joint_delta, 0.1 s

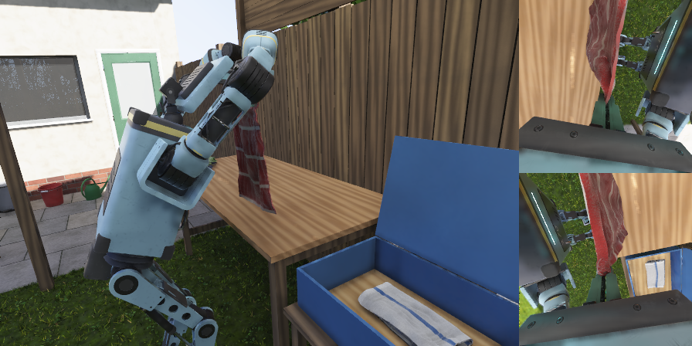R joints 166 26 -96 82 144 -116 -24, 376 -137 719, -18 0 -98, 98 -1 -18, 4. L joints 165 25 -95 82 144 -115 -24, 375 125 718, -17 0 -98, -98 2 17, 3. Torso joints 420. Base. Camera -85 -1127 776, 41 87 -28, 90 -44 -6

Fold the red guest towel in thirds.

R497498499494498497496499 L497499499496498498497501 B451484516
